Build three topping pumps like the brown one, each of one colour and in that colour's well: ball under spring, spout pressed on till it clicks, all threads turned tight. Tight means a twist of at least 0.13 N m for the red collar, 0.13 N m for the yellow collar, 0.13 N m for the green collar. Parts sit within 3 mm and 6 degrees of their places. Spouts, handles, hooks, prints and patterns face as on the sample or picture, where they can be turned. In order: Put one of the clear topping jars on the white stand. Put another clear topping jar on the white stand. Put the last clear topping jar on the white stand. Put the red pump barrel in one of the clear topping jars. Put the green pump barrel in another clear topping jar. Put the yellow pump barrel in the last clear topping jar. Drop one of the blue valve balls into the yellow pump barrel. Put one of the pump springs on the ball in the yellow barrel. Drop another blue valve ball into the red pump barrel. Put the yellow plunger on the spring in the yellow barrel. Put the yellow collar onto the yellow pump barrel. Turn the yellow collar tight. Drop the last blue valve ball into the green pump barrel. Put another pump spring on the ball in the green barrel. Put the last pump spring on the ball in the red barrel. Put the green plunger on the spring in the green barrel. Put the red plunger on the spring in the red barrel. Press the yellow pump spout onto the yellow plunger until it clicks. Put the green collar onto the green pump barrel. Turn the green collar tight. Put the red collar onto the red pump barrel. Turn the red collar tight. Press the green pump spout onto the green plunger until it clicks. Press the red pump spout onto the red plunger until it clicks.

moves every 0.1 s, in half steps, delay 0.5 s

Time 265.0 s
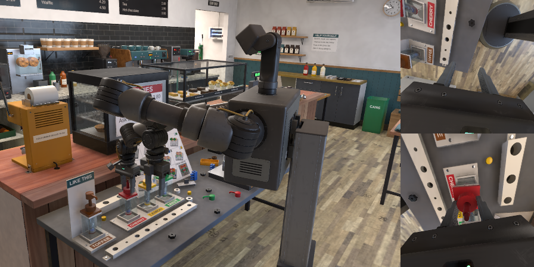C517 R424677595500600500422500562041e486588593 L462649537500600500582500443053e439549490

R500500500500626500500e501500503
R500500500500626500500e499498502
R499500502500626500500e499498502
R500500500501626498500e497498496
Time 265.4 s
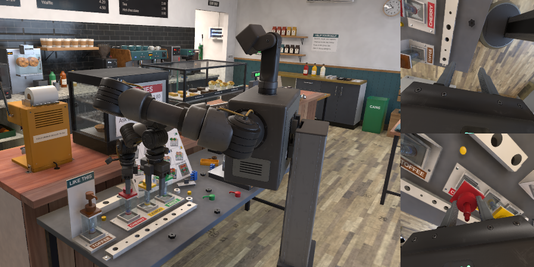C517 R424677595500600499493501600041e486588593 L462649537500600500582500443053e439549490

R499500502500626500500e500502500
R500500500500626500500e500502500
R500500500500626500500e499498502
R502500501501626498500e500498500
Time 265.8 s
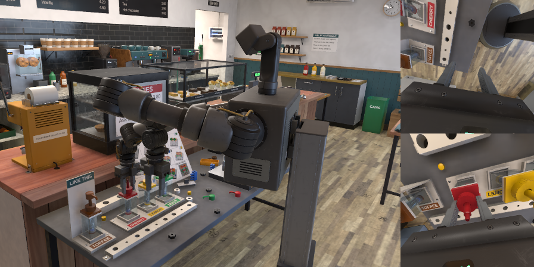C517 R424677595500600499576500565041e486588593 L462649537500600500582500443053e439549490

R502500501501626498500e501500498
R502500501500626500500e498502499
R502500501500626500500e501504498
R502500501500626500500e503504499
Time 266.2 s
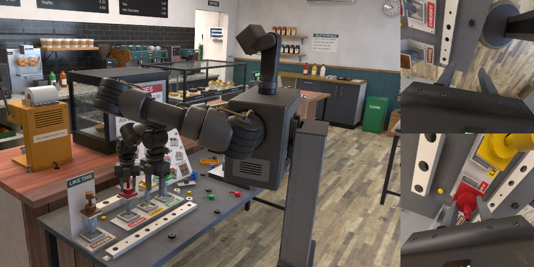C517 R424677595500600499599500487041e486588593 L462649537500600500582500443053e439549490

R501500503501626498500e497498496
R502500501501626498500e501502494
R502500501500626500500e503506495
R502502501500626500500e503512490
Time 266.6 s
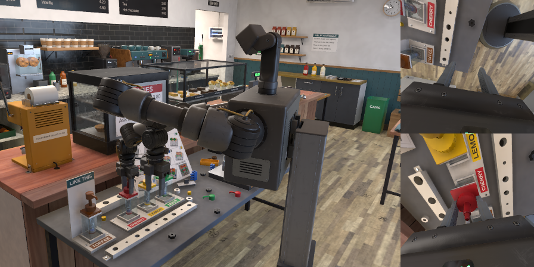C517 R424677595499600499566500424041e486588593 L462649537500600500582500443053e439549490

R502500501500616500510e501512485
R502500501500578500508
R500500500500538500500
R500500500
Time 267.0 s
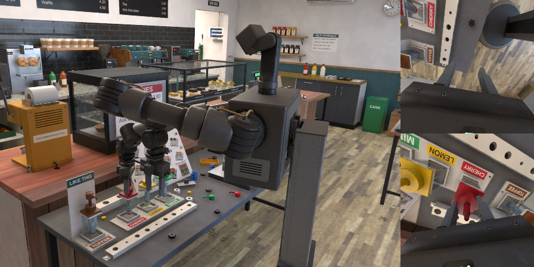C517 R424677595500600500488500401041e486588593 L462649537500600500582500443053e439549490

hold
hold
hold
hold
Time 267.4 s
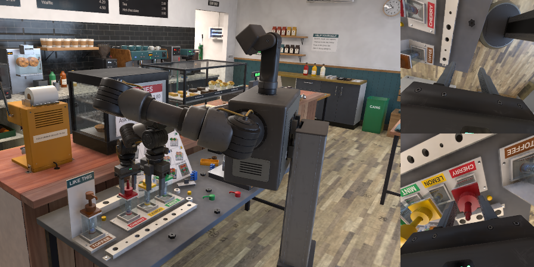C517 R424677595499600500430500429051e486590591 L462649537500600500582500443053e439549490

hold
R500500500500454500500
R500500500500406500500e494466535
R500498500500376500500
R502498501500376500500
R501500498500376500500e497480514
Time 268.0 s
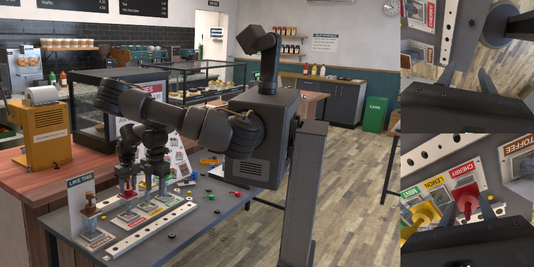C517 R424677595500600500428500430049e486591590 L462649537500600500582500443053e439549490

R500500500500376500500e500494504
R501500498500374500500e500502500
R500498500500374500500e500500500
R501500498500374500500e501502498
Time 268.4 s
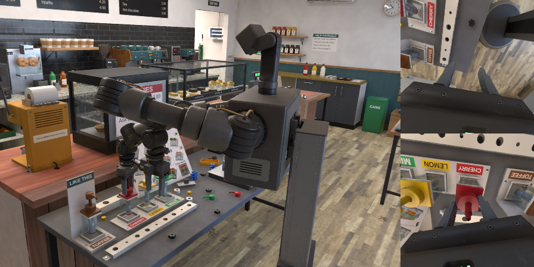C517 R424677595500600500480500402049e485586595 L462649537500600500582500443053e439549490

R500500500500374500500e501500498
R503500499500376500500e500500500
R502500501500376500500e499498502
R500498500500374500500
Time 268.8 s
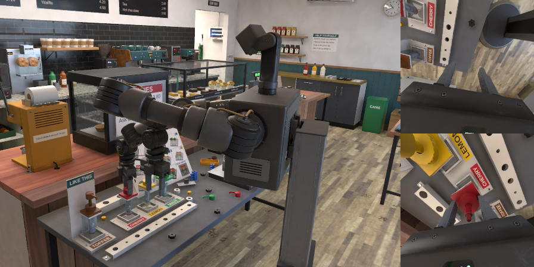C517 R424677595500600500558500419049e485583597 L462649537500600500582500443053e439549490

R500500500500374500500
R502500501500374500500
R502500501500376500500
R502500501500376500500
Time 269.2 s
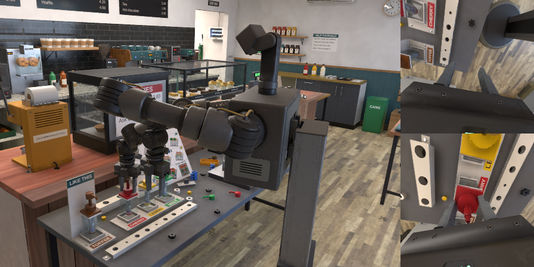C517 R424677595500600500599500488049e485583596 L462649537500600500582500443053e439549490

R500500500500374500500
R500500500500376500500
R500500500500376500500
R499500502500376500500
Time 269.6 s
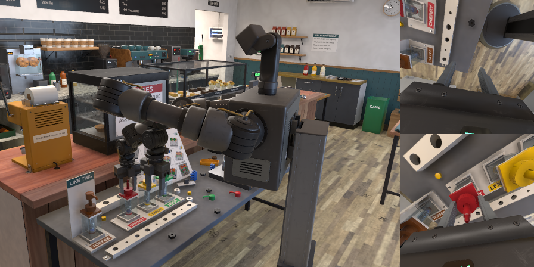C517 R424677595501600500575500566049e485582597 L462649537500600500582500443053e439549490

R499500502500374500500
R500500500500374500500
R500500500500374500500
R500498500500376500500
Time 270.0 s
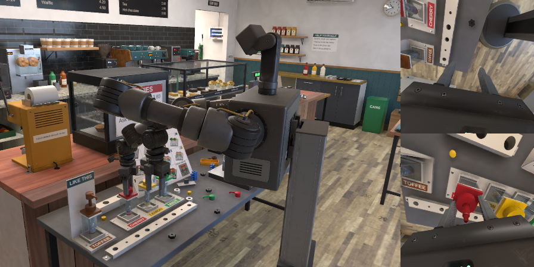C517 R424677595501600500502500600049e485582597 L462649537500600500582500443053e439549490

R499498502500374500500
R500498500500374500500
R500500500500382500500
R500500500500420500500
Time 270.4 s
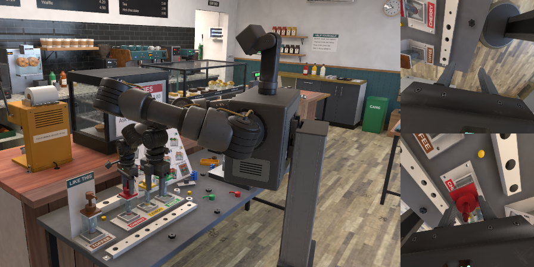C517 R424678595500600501427500569049e485582596 L462649537500600500582500443053e439549490

hold
hold
R502500501500500500488
hold
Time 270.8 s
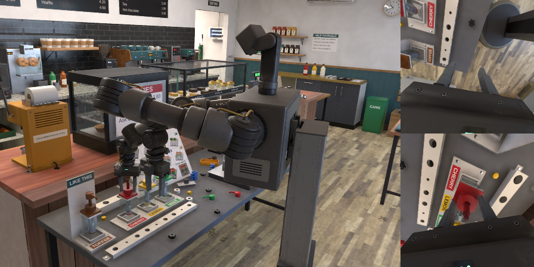C517 R424677595500600501400500493049e485581597 L462649537500600500582500443053e439549490

hold
hold
R500498500500508500500
R500500500500546500500e502522487
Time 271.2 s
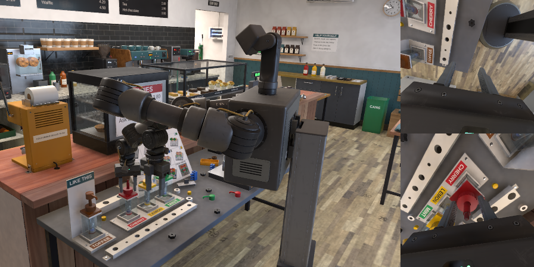C517 R424677595500600501405500468049e485581597 L462649537500600500582500443053e439549490

R500500500500590500500
R503500499498618499500
R503500499500626500500e506530476
R501500498500624500500e503516486
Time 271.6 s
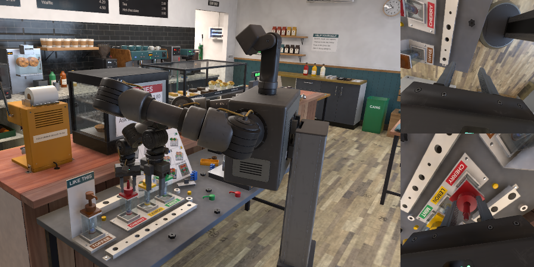C517 R424677595499600501405500468041e485581598 L462649537500600500582500443053e439549490

R501500498500624500500e502504496
R500500500500624500500e500498500
R499500502500626500500e502500501
R499500502500626500500e497498501
